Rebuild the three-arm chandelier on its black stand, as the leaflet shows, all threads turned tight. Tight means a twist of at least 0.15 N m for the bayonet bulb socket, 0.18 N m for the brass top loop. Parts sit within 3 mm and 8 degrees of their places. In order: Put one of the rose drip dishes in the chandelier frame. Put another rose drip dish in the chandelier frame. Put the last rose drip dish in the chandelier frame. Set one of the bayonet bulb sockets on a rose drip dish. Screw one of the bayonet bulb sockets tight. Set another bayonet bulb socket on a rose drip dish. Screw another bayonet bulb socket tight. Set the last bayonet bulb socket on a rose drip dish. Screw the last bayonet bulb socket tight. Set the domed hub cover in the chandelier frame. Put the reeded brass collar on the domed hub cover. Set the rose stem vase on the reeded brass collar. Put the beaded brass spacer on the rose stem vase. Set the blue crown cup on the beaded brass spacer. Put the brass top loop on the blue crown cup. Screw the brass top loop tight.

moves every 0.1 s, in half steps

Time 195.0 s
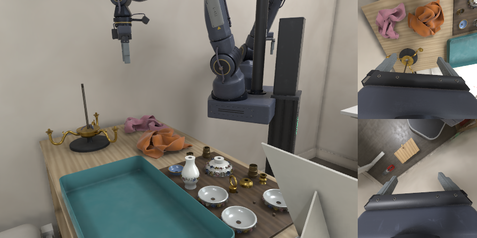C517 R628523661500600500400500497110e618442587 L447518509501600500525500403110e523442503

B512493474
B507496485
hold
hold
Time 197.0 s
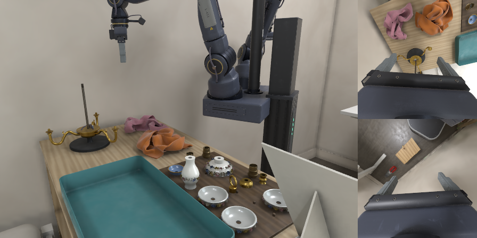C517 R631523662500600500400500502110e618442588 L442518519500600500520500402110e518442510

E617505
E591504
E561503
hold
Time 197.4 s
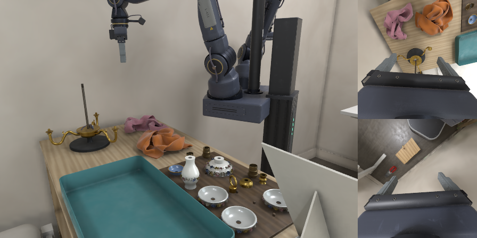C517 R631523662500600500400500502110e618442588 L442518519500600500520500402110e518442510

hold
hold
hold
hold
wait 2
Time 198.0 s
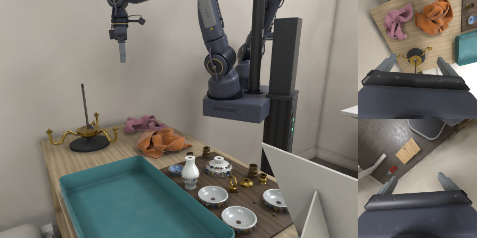C517 R631523662500600500400500502110e618442588 L442518519500600500520500402110e518442510

L505506481500502500497
L512516458500504500500
L522526430500506500493
L529534412500508500495
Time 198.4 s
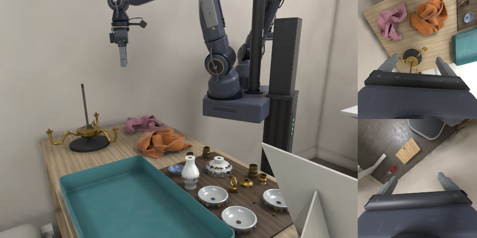C517 R631523662500600500400500502110e618442588 L446522509501600500517500401102e520442508

L535536402500510500500
L538538396500510500500
L542538394500510500500
L547538401500510500500
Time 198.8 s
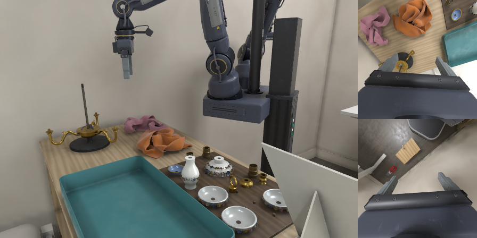C517 R631523662500600500400500502110e618442588 L454531486501600501509501400102e523441505

L554538404499510502500
L560536407499510502500
L566534412498510499500
L572536414498510499500
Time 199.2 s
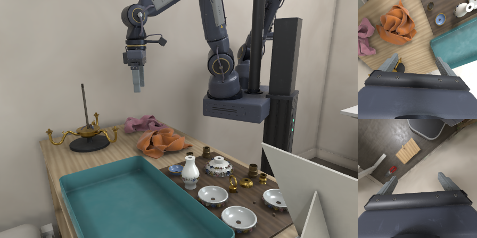C517 R631523662500600500400500502110e618442588 L468539466501600500501500400102e524442504

L574538418500510500500
L574536418500510500500
L575536417499512502500
L573538415497512500500
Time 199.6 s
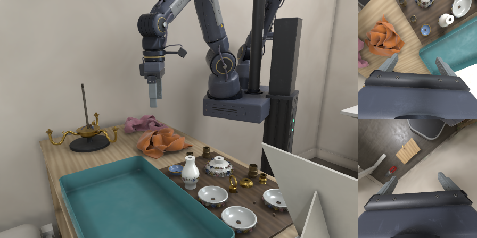C517 R631523662500600500400500502110e618442588 L484548449500600501493501400102e519443503

L573540415498510499500
L571538416500510500500
L572540417500510500500
L572540417497512500500
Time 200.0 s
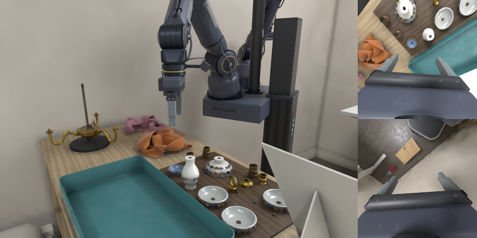C517 R631523662500600500400500502110e618442589 L499557430500600501486501401102e508451495

L572540414497512500500
L569540414499510502500
L568546419500510500500
L566554425498510499500
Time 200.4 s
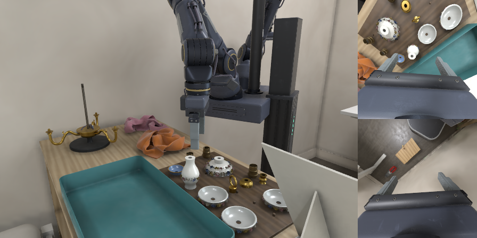C517 R631523662500600500400500502110e618442589 L515567412500600501478501402102e504464479

L552562441497508500500
L536568457499506502500
L522576474
L512578486e493556465
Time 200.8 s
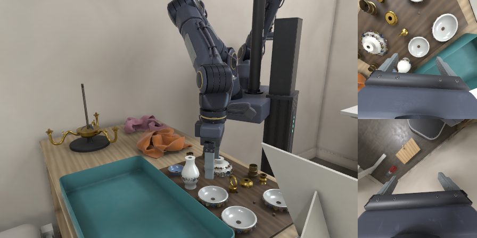C517 R631523662500600500400500502110e618442589 L522582403500600501475501403102e506477466

L504566495
L502546501
L500522503
L500506503498500499500
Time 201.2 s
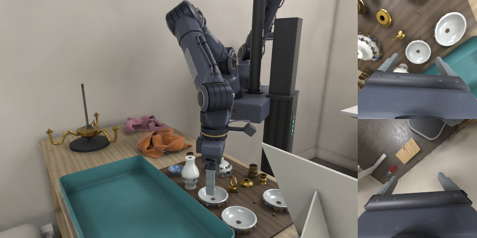C517 R631523662500600500400500502110e618442589 L522591403500600500475500403102e505484462

hold
hold
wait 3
L500496503
hold
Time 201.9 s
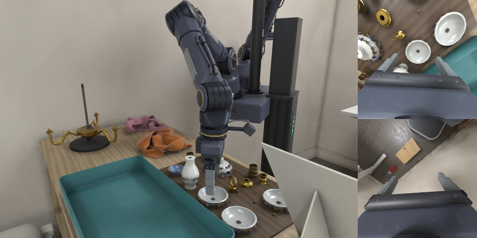C517 R631523662500600500400500502110e618442588 L522591403500600500475500403102e505484462

hold
hold
L499512502
L500526500
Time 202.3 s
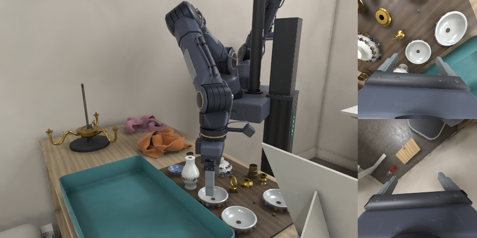C517 R631523662500600500400500502110e618442588 L522593403500600500475500403102e505484462

L501536498
L500540500
L499536502
L500528503
